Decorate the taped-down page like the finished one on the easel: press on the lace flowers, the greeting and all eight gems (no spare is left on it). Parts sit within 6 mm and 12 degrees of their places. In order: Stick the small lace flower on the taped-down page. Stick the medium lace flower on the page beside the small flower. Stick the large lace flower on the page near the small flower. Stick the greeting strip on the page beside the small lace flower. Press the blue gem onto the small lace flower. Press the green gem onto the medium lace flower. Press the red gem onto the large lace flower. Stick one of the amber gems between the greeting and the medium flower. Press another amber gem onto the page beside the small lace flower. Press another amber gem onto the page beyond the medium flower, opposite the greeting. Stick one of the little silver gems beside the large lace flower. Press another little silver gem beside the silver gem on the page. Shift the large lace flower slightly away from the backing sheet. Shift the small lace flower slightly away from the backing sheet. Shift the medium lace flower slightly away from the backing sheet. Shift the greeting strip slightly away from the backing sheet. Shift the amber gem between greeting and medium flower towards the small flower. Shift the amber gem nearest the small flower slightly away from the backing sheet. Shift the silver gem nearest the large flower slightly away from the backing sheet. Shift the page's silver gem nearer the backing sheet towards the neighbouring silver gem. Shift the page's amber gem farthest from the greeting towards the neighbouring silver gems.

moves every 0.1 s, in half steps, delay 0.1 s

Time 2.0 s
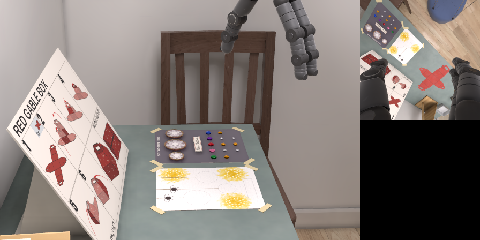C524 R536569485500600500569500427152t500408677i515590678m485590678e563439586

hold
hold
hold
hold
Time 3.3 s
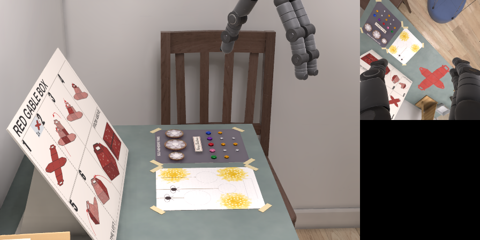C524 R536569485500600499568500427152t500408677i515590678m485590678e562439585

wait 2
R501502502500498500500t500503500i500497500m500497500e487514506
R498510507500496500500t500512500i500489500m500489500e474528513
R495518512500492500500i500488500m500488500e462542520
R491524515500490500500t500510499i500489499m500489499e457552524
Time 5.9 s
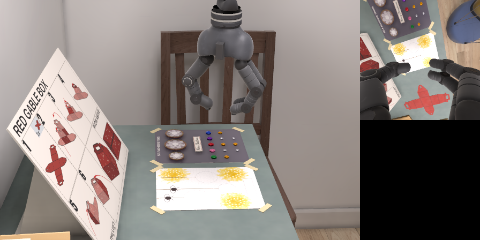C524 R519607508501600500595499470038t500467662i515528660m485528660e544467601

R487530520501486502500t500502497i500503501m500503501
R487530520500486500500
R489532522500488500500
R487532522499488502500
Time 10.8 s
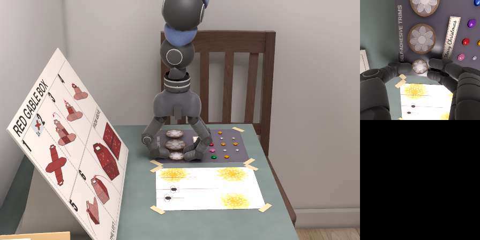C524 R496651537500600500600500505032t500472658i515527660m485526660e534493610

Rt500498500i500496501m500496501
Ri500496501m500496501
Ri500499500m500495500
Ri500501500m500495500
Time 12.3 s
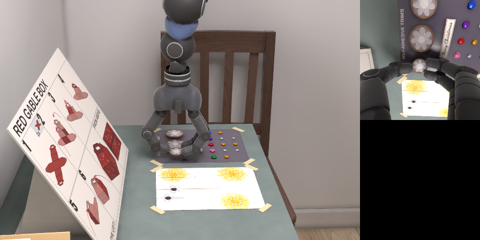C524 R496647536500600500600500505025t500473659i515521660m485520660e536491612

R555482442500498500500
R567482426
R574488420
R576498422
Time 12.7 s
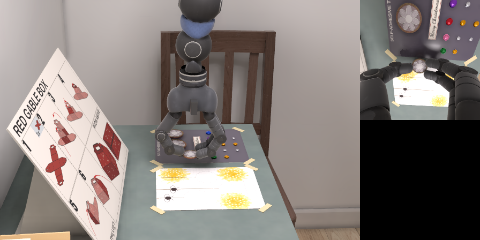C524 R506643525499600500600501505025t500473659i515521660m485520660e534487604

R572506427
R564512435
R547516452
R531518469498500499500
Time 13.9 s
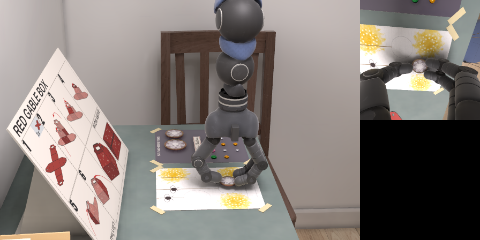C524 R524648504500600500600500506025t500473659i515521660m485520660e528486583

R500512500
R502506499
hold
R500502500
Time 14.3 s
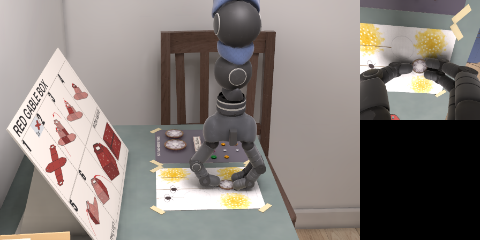C524 R524650504500600500600500506025t500473658i515521660m485520660e527487582

R500500500i500498499m500498499
Rt500501500i500499500m500499500
R502498499t500499500i500501500m500501500
Rt500497500i500502500m500502500
Rt500496500i500504500m500504500
Rt500494501i500505500m500505500
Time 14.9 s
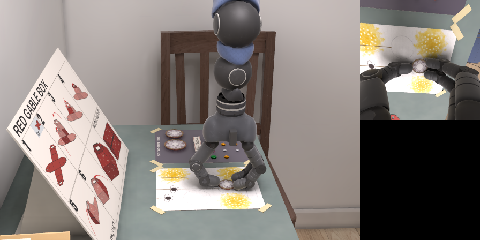C524 R524650504500600500600500506027t500472658i515522660m485521660e527487582

R502498501t500497500i500508500m500507500
Rt500499500i500506500m500506500
Rt500501500i500503500
R502496499
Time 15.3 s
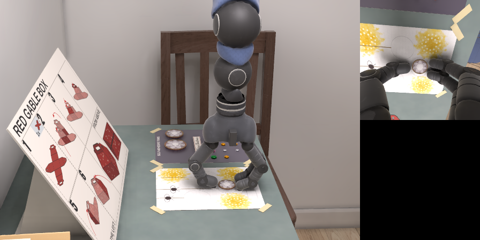C524 R524651504500600500600500506038t500468658i515529660m485528660e527487582

Rt500501500
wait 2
R502486499
R501476504t500496500i500504500m500504500
R495470520m500505500
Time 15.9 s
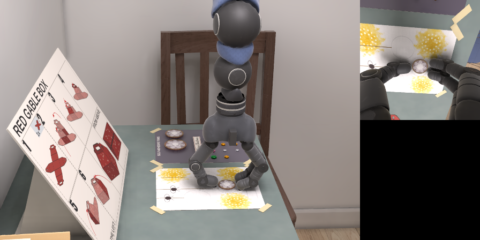C524 R524650504500600500600500505037t500469658i515529660m485529660e527487582

R484472540i500504500m500504500
R471476564
R463482580
R461488585
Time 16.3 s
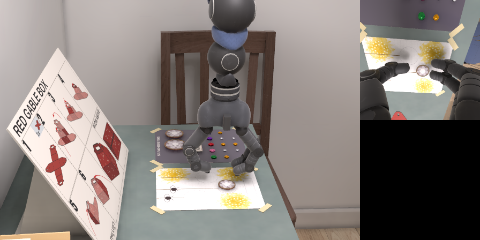C524 R520644512500600499600500506045t500465658i515533660m485533660e531485594

R461490585
R463492586
R463494586
R461498587
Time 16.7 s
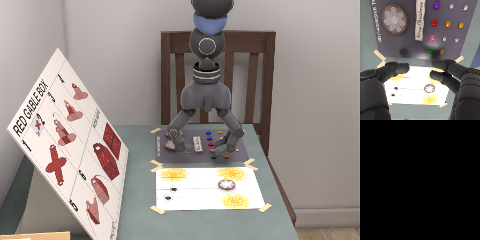C524 R511643531500600499600500506046t500465658i515534660m485534660e538489614

R461500585
R459504586
R461506585
R463508580
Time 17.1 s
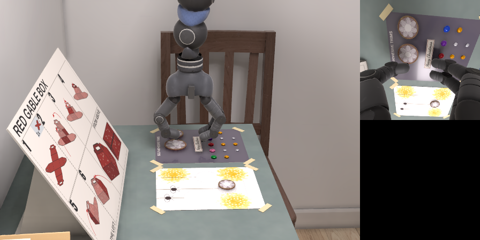C524 R503643550501600499600500506046t500465658i515534660m485534660e545493628

R468510573
R477512554
R486512535
R494508516
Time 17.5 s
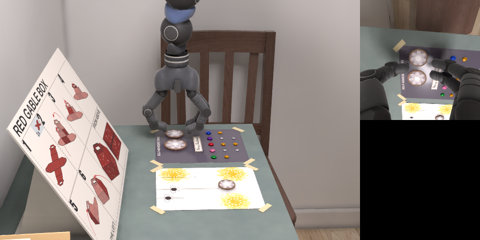C524 R495646565500600499600500505046t500465658i515534660m485534660e549494635

hold
hold
R504496499
hold
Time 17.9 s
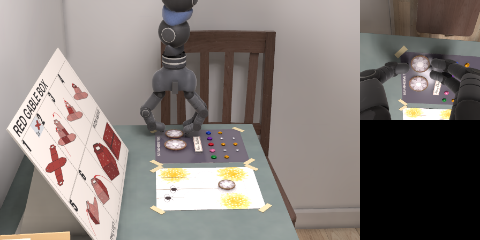C524 R494648567500600500600500505046t500465658i515534660m485534660e549495635

R502504501
R502510501
R502510499
R502506499
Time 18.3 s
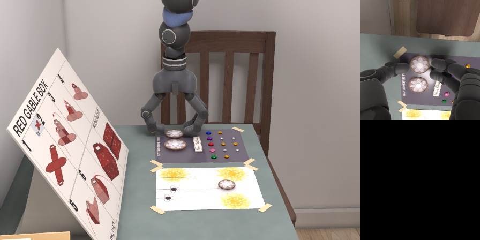C524 R495649568500600500600500505046t500465658i515534660m485534660e549496636

R502504499
hold
hold
R504498501t500502500i500496500m500496500
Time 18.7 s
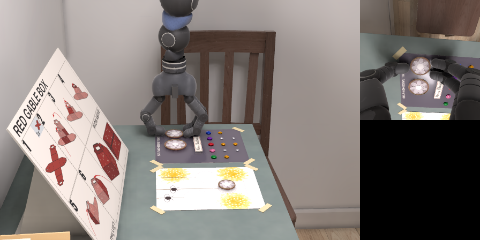C524 R494651567500600500600500505046t500465658i515534660m485533660e548497636

Rt500503500i500495500m500495500
Rm500495500
Rt500503500i500495500m500495500
Rt500501500i500495500m500495500
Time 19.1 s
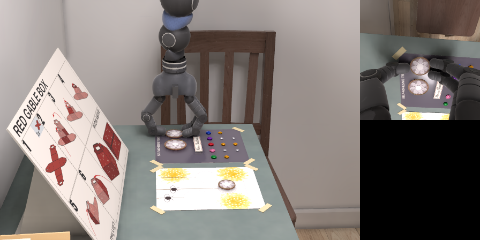C524 R494651567500600500600500505039t500467658i515529660m485529660e548497636

Ri500501500m500499500
Rt500502499i500500499
Rt500504499i500499499m500499499
hold
R502494499i500498500
R502490499m500498499
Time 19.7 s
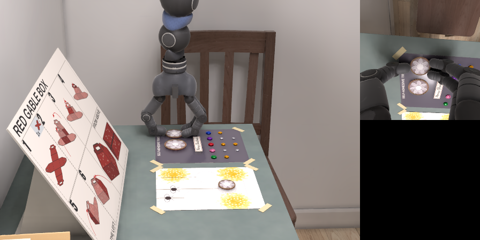C524 R494651567500600500600500505037t500468658i515529660m485528660e548497636

R504486499t500503499i500497499
R504482501t500503499i500497499m500497499
R502480499
R503478495
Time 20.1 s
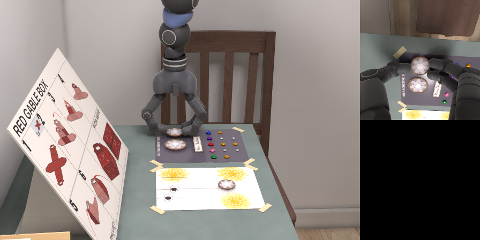C524 R495649568500600500600500505036t500469658i515528660m485527660e549495636

R510480477
R519480454
R530482428m500498500e475506469
R537482407e467502455
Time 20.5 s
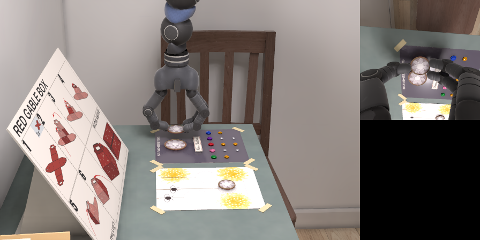C524 R496645562500600500600500505036t500469659i515528660m485527660e549494634

R540484400e462498442
R540490400e461492432
R540498400
R540504400
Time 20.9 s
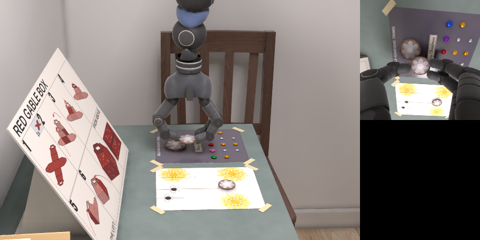C524 R504643542500600501600500505036t500469659i515528660m485527660e541492621

R537508407
R534512418
R525516438
R516516460
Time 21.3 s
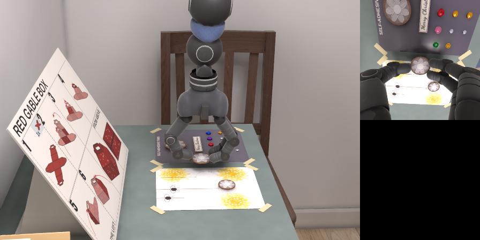C524 R511645522500600501600500505036t500469659i515528660m485527660e533489602

R509510481
hold
hold
hold
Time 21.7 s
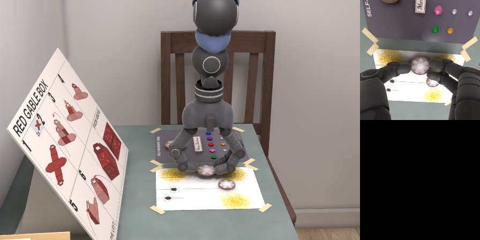C524 R513648516500600500600500505036t500469659i515528660m485527660e530489596

R500502500500502500500
R499510498
R499514498
R500512500
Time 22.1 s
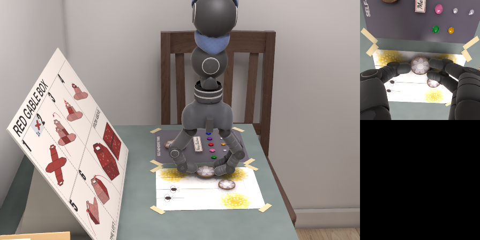C524 R513649516500600500600500505036t500469659i515528660m485527660e530490595

hold
R502504501
R502502501
R502500501
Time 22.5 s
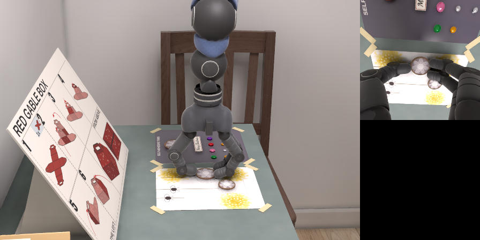C524 R512650516500600500600500505036t500469658i515528659m485527660e529491595

Rt500501500i500499500m500499500
Rt500499500i500501500m500501500
Rt500498500i500502500m500502500
Rt500496500i500504500m500504500
R502498501t500496500i500504500m500504500
Rm500504500
Rm500502500
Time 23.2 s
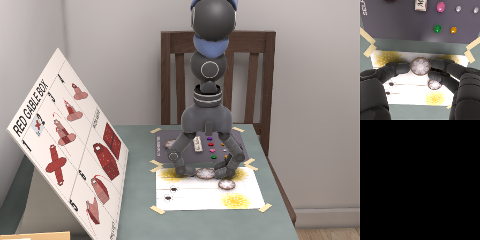C524 R512651516500600500600500504042t500466658i515531659m485530659e529491595

Rm500502500
Rt500500501
Ri500501501m500501501
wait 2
R502486499
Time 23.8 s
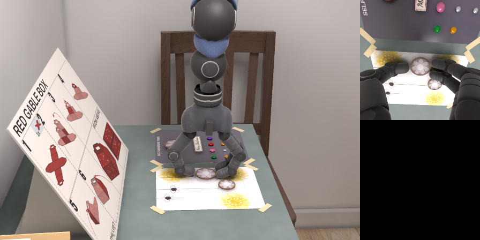C524 R512651516500600500600500505045t500465659i515533660m485533660e529491595

R501476502t500497503i500504504m500504504
R493470519t500496504
R482470542
R470474566
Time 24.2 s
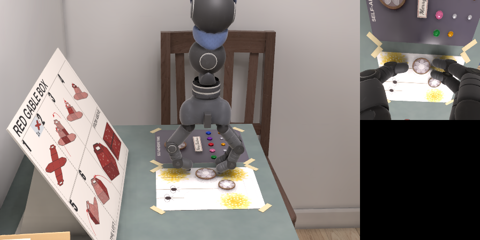C524 R511646519500600500600500505052t500462662i515537664m485537664e531489598

R461482581
R459492587
R459498587
R462504583
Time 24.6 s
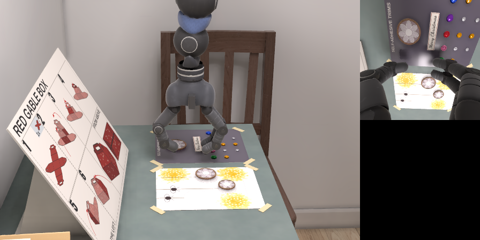C524 R503644536500600499600500505053t500461663i515537664m485537664e538491615

R468510573
R475512554
R485510535
R494504518
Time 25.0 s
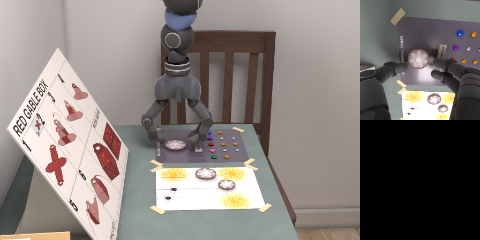C524 R496646550501600499600499505053t500461663i515537664m485537664e542496626

hold
hold
R502496499
hold
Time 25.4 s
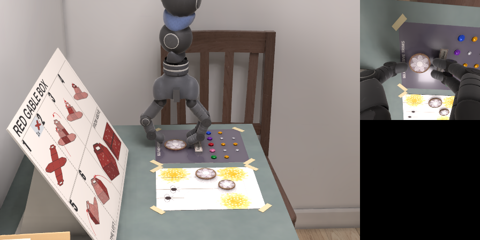C524 R495647552500600500600500504053t500461663i515537664m485537664e543496627

R502502499
R502508499
R502510499
R502508499t500502497i500497496m500498496
R502508501t500503498i500498500m500499500
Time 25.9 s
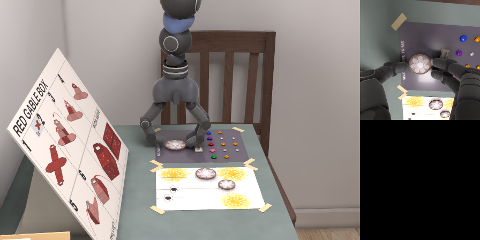C524 R495649552500600500600500504053t500461663i515537664m485537664e542497627

R502506501t500505498i500497500m500498500
R502502499t500500501i500499500m500499500
R504504499t500501501i500498499m500498499
Rt500501500m500498499
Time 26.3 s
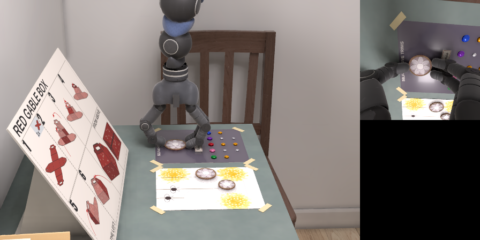C524 R495650552500600500600500505048t500464661i515535663m485535663e541498626

R504502501i500498499m500498499
R504498501i500498499m500498499
R504494501t500502500
R504488501t500502499i500499499m500499499
R502482501t500504497i500497498m500498498
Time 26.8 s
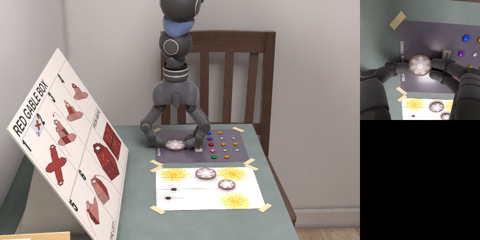C524 R495650552500600500600500504045t500465661i515533661m485533661e541498626

R502478499
R503478497m500497499
R507480480
R511482458
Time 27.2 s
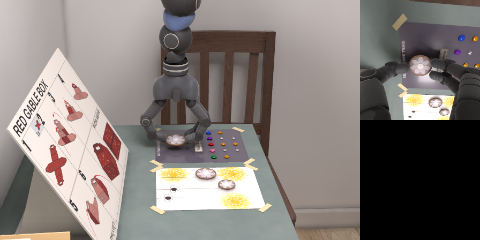C524 R495646551500600500600500504045t500465659i515532660m485533660e543496627

R517484431
R521484416
R523484409
R523488409
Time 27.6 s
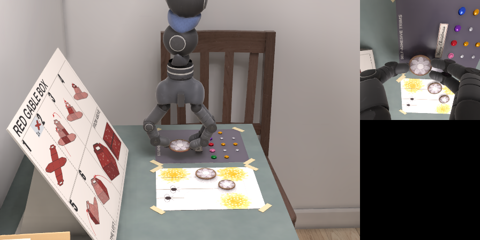C524 R498643536500600500600500504045t500465659i515532660m485533660e538492617

R523492409
R523498409
R523502409
R522506411
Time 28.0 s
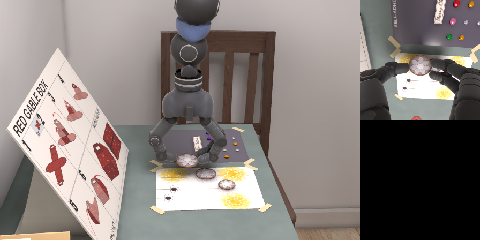C524 R503643516500600501600500504045t500465659i515532660m485533660e531488598

R521508416
R519512425
R514514444
R509514464
